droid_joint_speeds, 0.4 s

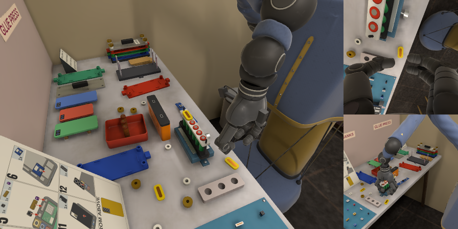R joints 132 -4 -108 107 -57 34 10, 546 246 91, 0 -1 -100, -97 -24 1, 26, tips 0 -25 159, 15 24 160, -15 24 160. Torso joints 489. Camera 842 524 530, -26 -70 -66, -93 37 -2

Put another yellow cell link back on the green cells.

[-0.16, -0.07, -0.08, 0.04, 0.06, -0.21, 0.04, 0.83, 0.000, 0.000, 0.000, 0.000, 0.000, 0.000, 0.000, 0.000, 0.000, 0.002]
